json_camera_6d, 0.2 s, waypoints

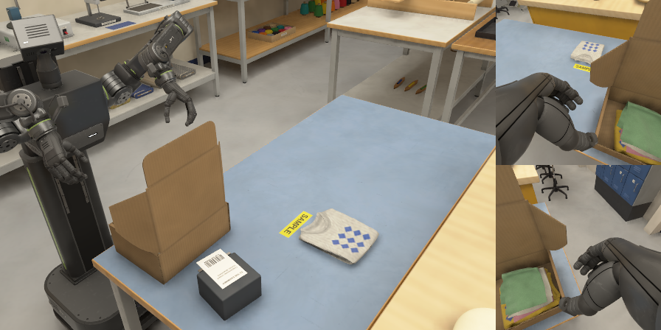R -414 8 1090, 55 51 66, 14 72 -68, 44, tips 13 11 104, 18 67 105, 3 68 105, -10 68 102, -23 69 92. L -208 -131 1286, -14 99 -1, -98 -14 -13, 44, tips 12 -11 104, 17 -68 105, 3 -68 105, -10 -68 102, -23 -70 92. Base. Camera 882, -4 -84 -55
{"right": {"position": [-0.414, 0.008, 1.090], "rotation": [0.824, -0.468, -0.320, 0.144, 0.719, -0.680], "gripper": 0.044, "thumb": [0.013, 0.011, 0.104], "index": [0.018, 0.067, 0.105], "middle": [0.003, 0.068, 0.105], "ring": [-0.010, 0.068, 0.102], "little": [-0.023, 0.069, 0.092]}, "left": {"position": [-0.208, -0.131, 1.286], "rotation": [0.130, 0.012, -0.991, -0.981, -0.142, -0.130], "gripper": 0.044, "thumb": [0.012, -0.011, 0.104], "index": [0.017, -0.068, 0.105], "middle": [0.003, -0.068, 0.105], "ring": [-0.010, -0.068, 0.102], "little": [-0.023, -0.070, 0.092]}, "base": [0.000, 0.000, 0.000]}

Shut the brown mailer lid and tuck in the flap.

{"right": {"position": [-0.411, 0.011, 1.089], "rotation": [0.825, -0.466, -0.320, 0.144, 0.720, -0.679], "gripper": 0.044, "thumb": [0.012, 0.012, 0.105], "index": [0.018, 0.068, 0.105], "middle": [0.003, 0.068, 0.105], "ring": [-0.010, 0.068, 0.102], "little": [-0.024, 0.069, 0.092]}, "left": {"position": [-0.204, -0.128, 1.285], "rotation": [0.130, 0.013, -0.991, -0.981, -0.144, -0.131], "gripper": 0.045, "thumb": [0.012, -0.011, 0.104], "index": [0.017, -0.068, 0.105], "middle": [0.003, -0.068, 0.105], "ring": [-0.010, -0.067, 0.102], "little": [-0.024, -0.070, 0.092]}, "base": [-0.001, 0.000, 0.000]}
